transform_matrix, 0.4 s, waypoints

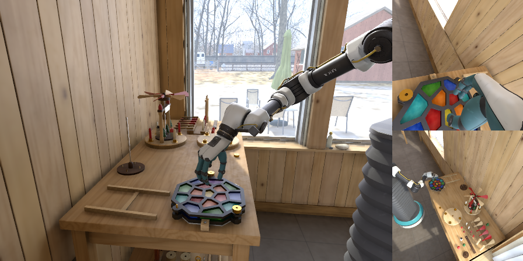R 387 -467 110, 0 0 -100, 100 -5 0, 40, tips 15 19 124, 24 74 125, 6 75 125, -10 40 66, -21 39 60. Base. Camera 843 95 489, -55 -79 -29, -82 57 0
matrix: 0.054 0.999 0.000 0.387 0.999 -0.054 0.000 -0.467 -0.001 0.000 -1.000 0.110; gripper: 0.040; thumb: 0.015 0.019 0.124; index: 0.024 0.074 0.125; middle: 0.006 0.075 0.125; ring: -0.010 0.040 0.066; little: -0.021 0.039 0.060
base: 0.000 0.000 0.000

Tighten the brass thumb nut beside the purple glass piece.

matrix: 0.054 0.999 -0.003 0.390 0.999 -0.054 -0.002 -0.465 -0.002 -0.003 -1.000 0.109; little: -0.022 0.039 0.059
base: 0.065 0.021 -0.194
